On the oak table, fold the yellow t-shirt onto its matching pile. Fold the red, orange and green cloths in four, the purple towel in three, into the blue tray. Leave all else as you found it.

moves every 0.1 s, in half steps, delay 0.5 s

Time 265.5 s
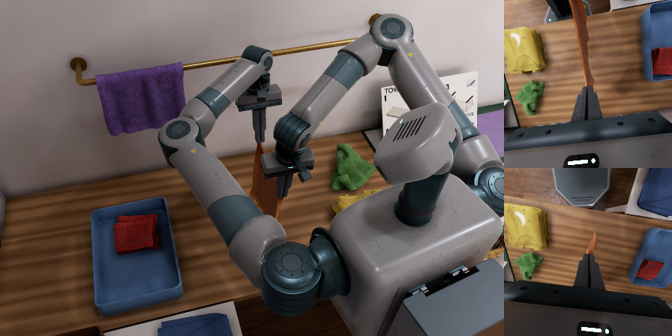C547 R518749458496599514403500475002e582654499 L504749511504599486403500475003e457692448

hold
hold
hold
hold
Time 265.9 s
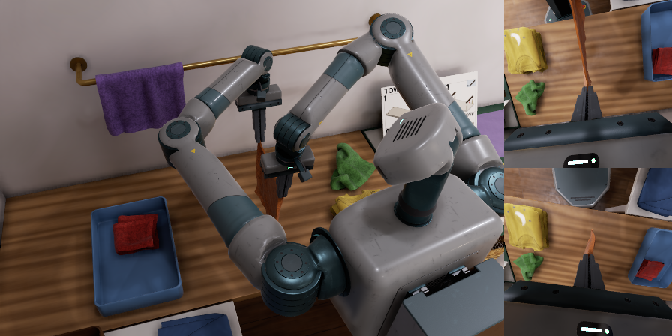C547 R518749458496599514403500475002e582653499 L504749511504599486403500475003e457692448

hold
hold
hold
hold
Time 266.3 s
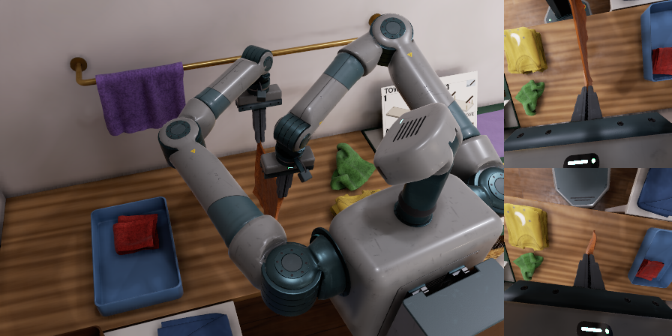C547 R518749458496599514403500475002e582653499 L504749511504599486403500475003e457692448

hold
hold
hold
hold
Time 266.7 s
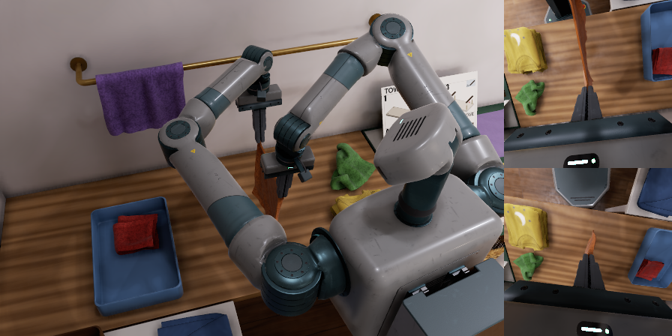C547 R518749458496599514403500475002e582653499 L504749511504599486403500475003e457692448

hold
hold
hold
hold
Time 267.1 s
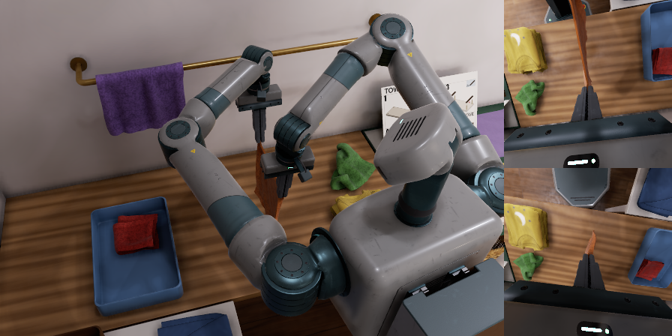C547 R518749458496599514403500475002e582653499 L504749511504599486403500475003e457692448

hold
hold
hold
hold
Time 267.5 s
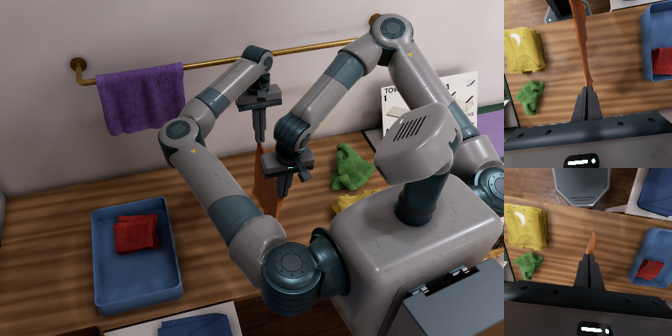C547 R518749458496599514403500475002e582653499 L504749511504599486403500475003e457692448

R483500492 L483500496
R465500486 L466502491
R449502483 L448502485
R442502480 L440504484
R441506481 L440506484
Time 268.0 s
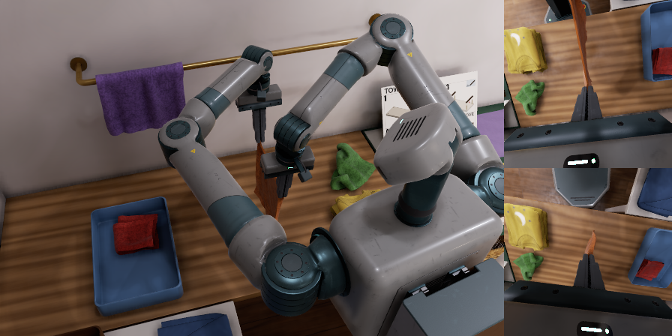C547 R518749458496599514403500475002e582653499 L504749511504599486403500475003e457692448

R442510480 L443510484
R445514480 L445514485
R449520483 L448520485
R466530488 L466530491
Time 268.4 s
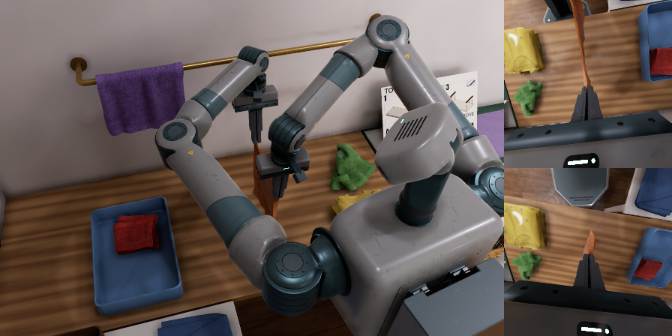C547 R514749457496599514403500475002e578654498 L500749510504599486403500475003e454692447

R490540495 L488540496
R514546500 L512546504e510524508
R531548504 L529548508e517524513
R540546508 L540544510e523524518
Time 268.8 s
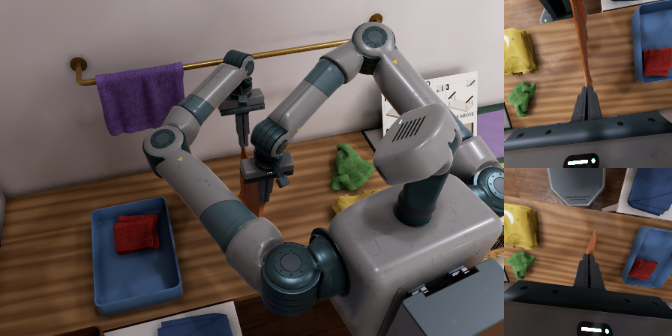C547 R504750454497599514403500475002e570657494 L490750508504599486403500475003e448693442

R545544507 L544544510e528526522
R548544508 L546542509e527526521
R548542508e527522523 L545538512
R550544508e527522523 L548540512
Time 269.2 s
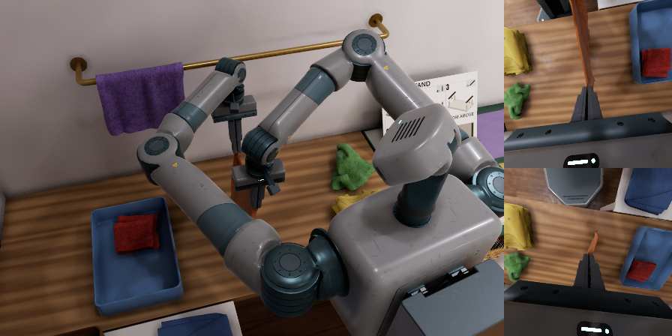C547 R500756453496599514403500475002e566661493 L486756507504599486403500475003e446697440

R549542510 L548540512
R550542508 L548540512
R550542508 L548540512
R551540510 L548538512
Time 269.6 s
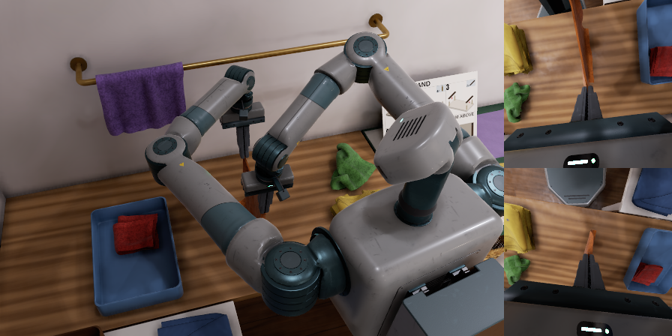C547 R506763455496599514403500475002e569664496 L492763508504599486403500475003e450700443

R550540508 L550536511
R550538508 L550536511
R553538509 L550534511
R553538509 L550534511
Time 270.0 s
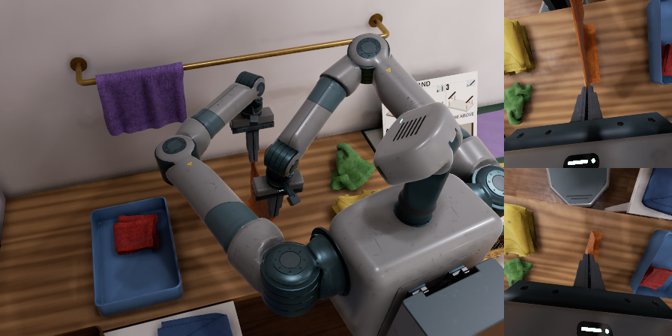C547 R513770456496599514403500475002e572667499 L499770510504599486403500475003e454704446

R553538509 L550536511
R553538509e533526519 L550536511
R553538509 L551534513
R553536509 L551534513
